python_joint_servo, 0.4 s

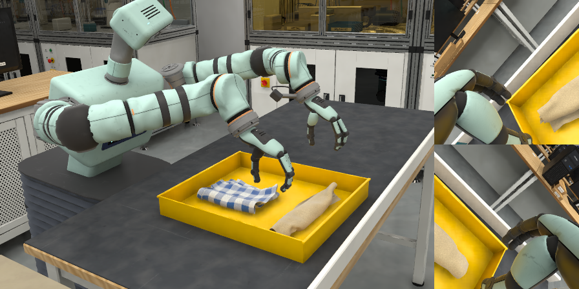R joints 115 58 -72 84 96 -90 83, 717 -153 886, 1 0 -100, 100 -4 1, 53, tips 12 6 104, 18 72 105, 3 72 105. L joints 119 51 -76 78 96 -86 80, 725 102 886, 1 0 -100, -100 4 -1, 53, tips 12 -7 105, 18 -72 105, 4 -72 105. Torso joints 66. Base. Camera 1144 -932 1289, -55 77 -34, 82 56 -5
right.servo_j([2.009, 1.018, -1.264, 1.463, 1.675, -1.564, 1.452])
right.gripper.move(0.053)
right.move_thumb(0.012, 0.006, 0.104)
right.move_index(0.018, 0.072, 0.105)
right.move_middle(0.003, 0.072, 0.105)
left.servo_j([2.073, 0.896, -1.328, 1.366, 1.683, -1.497, 1.388])
left.gripper.move(0.053)
left.move_thumb(0.012, -0.007, 0.105)
left.move_index(0.018, -0.072, 0.105)
left.move_middle(0.004, -0.072, 0.105)
torso.move(0.066)
base.move(0.000, 0.000, 0.000)

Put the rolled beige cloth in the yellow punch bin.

right.servo_j([2.052, 1.105, -1.240, 1.514, 1.770, -1.634, 1.439])
right.move_middle(0.004, 0.072, 0.105)
left.servo_j([2.132, 0.986, -1.331, 1.429, 1.780, -1.554, 1.381])
left.move_thumb(0.013, -0.006, 0.104)
